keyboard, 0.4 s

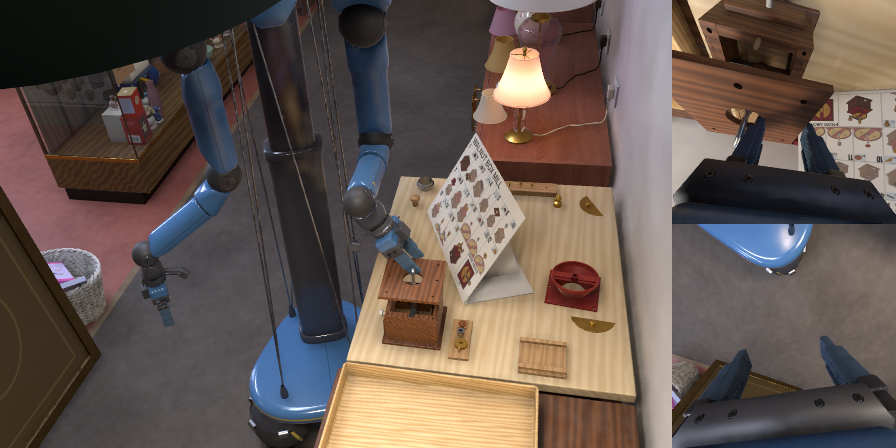R -653 1385 1427, 0 100 0, 33 0 -94, 94. L 83 1131 1273, 57 81 -12, 21 0 98, 49. Base. Camera 2111, -6 61 79, 99 10 0

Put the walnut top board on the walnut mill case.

L> f39 x9
